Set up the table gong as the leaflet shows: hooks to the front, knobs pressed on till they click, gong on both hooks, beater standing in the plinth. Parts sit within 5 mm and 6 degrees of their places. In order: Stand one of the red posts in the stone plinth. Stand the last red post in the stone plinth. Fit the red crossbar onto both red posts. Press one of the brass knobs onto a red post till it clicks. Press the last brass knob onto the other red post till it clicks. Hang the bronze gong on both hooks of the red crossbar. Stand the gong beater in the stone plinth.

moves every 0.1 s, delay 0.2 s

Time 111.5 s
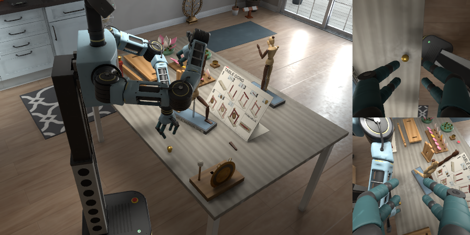C538 R515681598479578559594500535044t519470630i519530631m481530631r481470631e505665497 L492775568501600499417500445042t519529631i519471631m481471631r481529631e471690637

L504533509500506500500
L501519505
L500508502
hold
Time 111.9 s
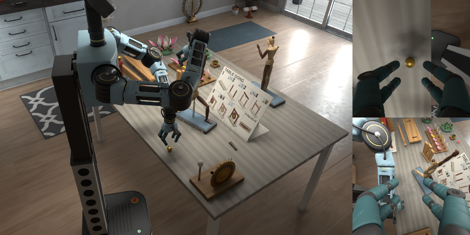C538 R515681598479578559594500535044t519470630i519530631m481530631r481470631e505665497 L495791573500600500411500454042t519529631i519471631m481471631r481529631e468697633

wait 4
L499498500
hold
hold
hold
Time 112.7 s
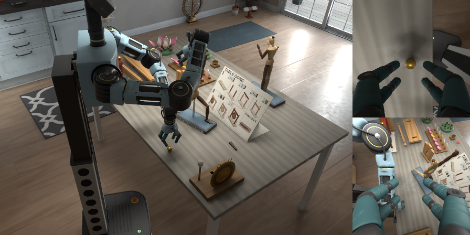C538 R515681598479578559594500535044t519470630i519530631m481530631r481470631e505665497 L495792573500600500411500454042t519529631i519471631m481471631r481529631e468698633

L499510502500501500500
L499521503t500497499i500506499m500506499r500494499
L499528503t500496500i500505500m500504500r500495500
L499528503t500496500m500504500
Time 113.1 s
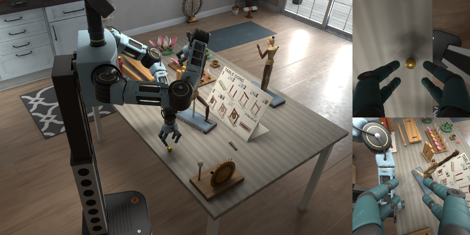C538 R515681598479578559594500535044t519470630i519530631m481530631r481470631e505665497 L495793573500600500411500454042t519529631i519471631m481471631r481529631e467698633

L499524501i500504499m500504499r500496499
L499520501t500493498i500512497m500512497r500488497
L498512500t500498500i500504500m500503500r500496500
Lt500501501i500497501m500497501r500503501
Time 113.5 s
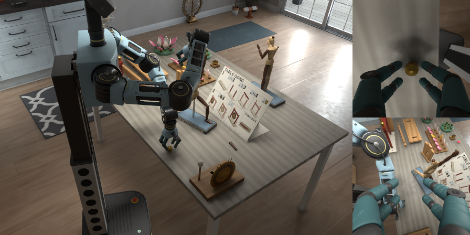C538 R515681598479578559594500535044t519470630i519530631m481530631r481470631e505665497 L495803574500600500411500454033t519525631i519476631m481476631r481524631e465703628

hold
Lt500496501i500503501m500503501r500497501
L499500500501500500500i500504500m500504500r500496500
Lt500495500m500504500
